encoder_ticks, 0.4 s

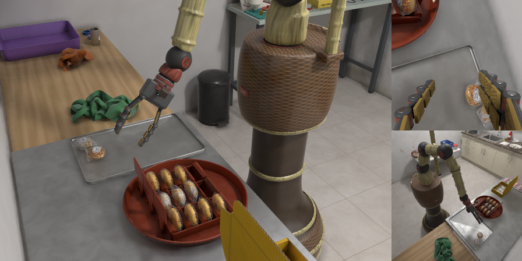R joints -15 26 44 89 4 -23 114, 715 172 98, 67 15 -72, 73 -29 62, 73. Torso joints 341. Base. Camera 980 1226 778, -36 -77 -53, -90 43 -1
1882,2342,2548,3061,2091,1788,3350,73,341,0,0,2048

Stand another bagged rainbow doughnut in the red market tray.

1984,2404,2533,2981,2029,1805,3708,73,341,0,0,2048
